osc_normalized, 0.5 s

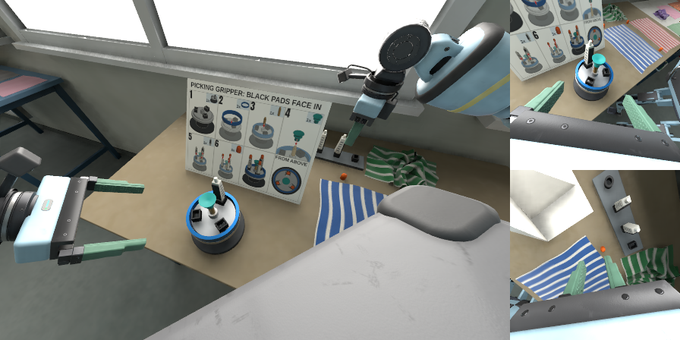R 415 -431 982, 0 0 -100, 46 -89 0, 34. L 411 107 989, -1 -78 -62, -100 2 0, 108. Base. Head -25 50. Camera 193 -32 1280, 58 -27 -77, -42 -91 0

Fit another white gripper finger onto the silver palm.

[0.296, -0.373, -0.197, 0.002, -0.001, 0.316, 0.38, 0.000, 0.000, 0.000, 0.000, 0.000, 0.000, -0.97, 0.000, 0.000, 0.000, 0.000, 0.000]
